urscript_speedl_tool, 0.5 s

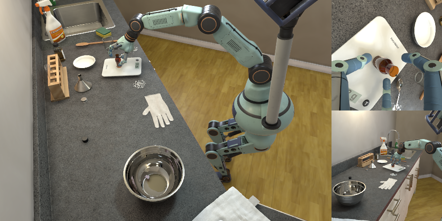R -273 767 1120, -52 85 5, -34 -26 90, 67, tips 0 -42 147, 36 21 146, -36 21 147. Camera 838, -1 73 68, 100 1 0

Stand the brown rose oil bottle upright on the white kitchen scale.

speedl(in_tool([0.025, 0.015, -0.166, -0.03, 0.04, -0.01]), a=5)
rq_move(119)
set_thumb([0.000, 0.000, 0.000])
set_index([0.000, 0.000, 0.000])
set_middle([0.000, 0.000, 0.000])
